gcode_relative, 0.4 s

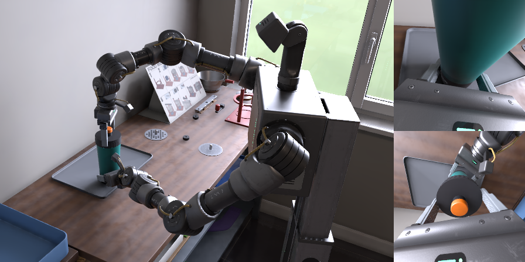R 644 -165 204, -1 0 -100, -1 100 0, 95. L 646 -166 31, 63 -66 -42, -72 -69 0, 75. Base. Camera 251 1254 1034, 4 -88 -48, -99 -8 7

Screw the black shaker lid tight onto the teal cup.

T1 G91 G1 X-0.1 Y0.3 Z2.2 A0.0 B-0.2 C0.5 S108.1
T2 G91 G1 X0.0 Y0.0 Z0.0 A0.0 B0.0 C0.0 S65.0
